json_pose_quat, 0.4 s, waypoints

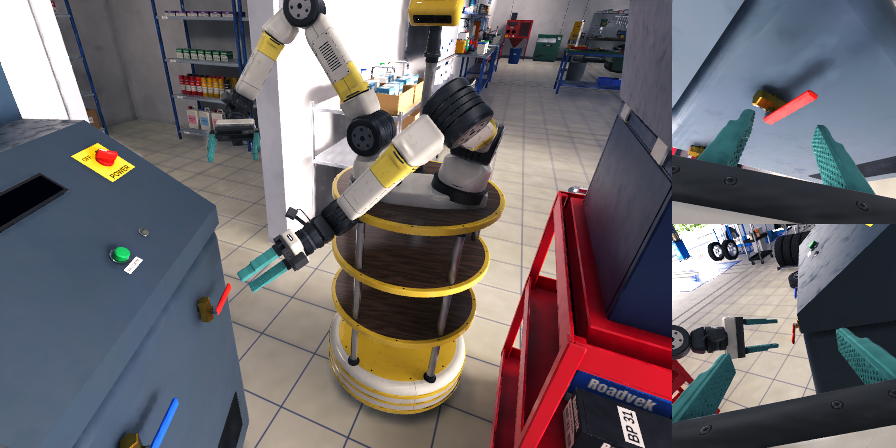R 306 -513 1064, 89 32 -34, 33 -94 -2, 110. L 586 -356 871, 61 -68 -41, -54 3 -84, 63. Camera 1187 -22 1405, -85 -19 -50, -22 97 1
{"right": {"position": [0.306, -0.513, 1.064], "rotation": [0.104, -0.807, -0.131, -0.566], "gripper": 0.110}, "left": {"position": [0.586, -0.356, 0.871], "rotation": [0.094, -0.447, 0.710, -0.535], "gripper": 0.063}}

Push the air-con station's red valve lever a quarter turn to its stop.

{"right": {"rotation": [0.103, -0.807, -0.130, -0.566]}, "left": {"position": [0.604, -0.399, 0.846], "rotation": [0.091, -0.444, 0.713, -0.535]}}
